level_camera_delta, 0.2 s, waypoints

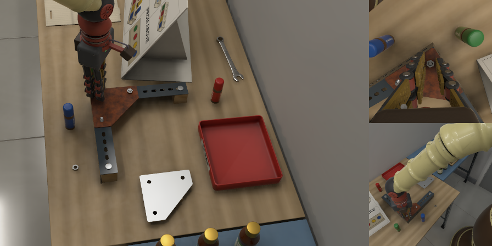R -107 1009 844, 0 100 0, 33 0 94, 19. Camera 1079, 9 80 60, 99 -11 0

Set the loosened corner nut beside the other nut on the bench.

R500500501501598500500
